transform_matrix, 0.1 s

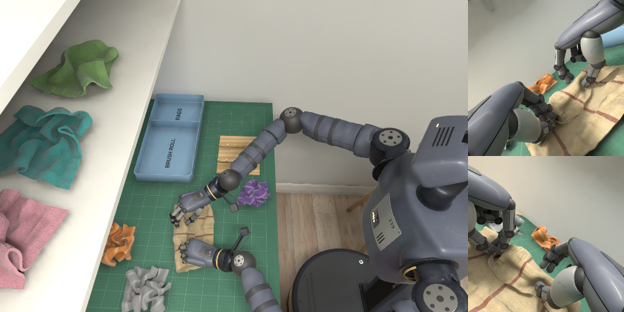R 710 -83 810, 42 29 -86, 78 36 50, 23, tips 16 31 123, 23 68 124, 6 69 124, -10 40 61, -21 40 55. L 678 16 802, 50 -18 -85, -81 23 -53, 0, tips 16 -42 124, 24 -53 125, 6 -53 125, -10 -42 60, -22 -40 54. Base. Camera 513 447 1840, 3 -63 -78, -100 -4 0
right matrix: -0.458 0.784 0.420 0.710 0.886 0.361 0.291 -0.083 0.076 0.505 -0.860 0.810; gripper: 0.023; thumb: 0.016 0.031 0.123; index: 0.023 0.068 0.124; middle: 0.006 0.069 0.124; ring: -0.010 0.040 0.061; little: -0.021 0.040 0.055
left matrix: -0.293 -0.815 0.500 0.678 -0.956 0.232 -0.181 0.016 0.032 -0.531 -0.847 0.802; gripper: 0.000; thumb: 0.016 -0.042 0.124; index: 0.024 -0.053 0.125; middle: 0.006 -0.053 0.125; ring: -0.010 -0.042 0.060; little: -0.022 -0.040 0.054
base: 0.000 0.000 0.000

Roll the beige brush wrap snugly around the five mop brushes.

right matrix: -0.476 0.737 0.479 0.708 0.876 0.351 0.330 -0.084 0.075 0.577 -0.813 0.810; gripper: 0.030; thumb: 0.015 0.024 0.124; index: 0.024 0.071 0.125; middle: 0.006 0.069 0.125; ring: -0.010 0.041 0.065; little: -0.021 0.039 0.058
left matrix: -0.315 -0.820 0.477 0.674 -0.948 0.251 -0.195 0.015 0.040 -0.514 -0.857 0.802; gripper: 0.001; thumb: 0.016 -0.044 0.123; index: 0.024 -0.052 0.124; middle: 0.006 -0.051 0.124; ring: -0.011 -0.042 0.060; little: -0.021 -0.040 0.054
